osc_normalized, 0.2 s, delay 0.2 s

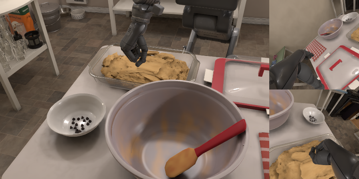R 629 -68 70, -7 32 -95, 75 -60 -26, 0, tips 34 65 102, 21 42 63, 6 40 64, -9 38 59, -22 37 55. L 458 401 319, 0 0 -100, -100 0 0, 96, tips 15 12 123, 21 -106 124, 4 -106 125, -13 -107 122, -28 -104 102. Base. Camera 1280 257 558, -68 -37 -64, -44 90 -6

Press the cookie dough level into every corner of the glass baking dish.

[0.017, -0.006, -0.196, 0.004, -0.001, 0.063, 1.00, 0.000, 0.000, 0.000, 0.000, 0.000, 0.000, 0.000, 0.000, 0.000, 0.000, 0.000, 0.000, 0.000, 0.000, 0.000, 0.000, 0.002, -0.001, 0.000, 0.000, 0.000, -1.00, 0.000, 0.000, 0.000, 0.000, 0.000, 0.000, 0.000, 0.000, 0.000, 0.000, 0.000, 0.000, 0.000, 0.000, 0.000, 0.000, 0.000, 0.000]
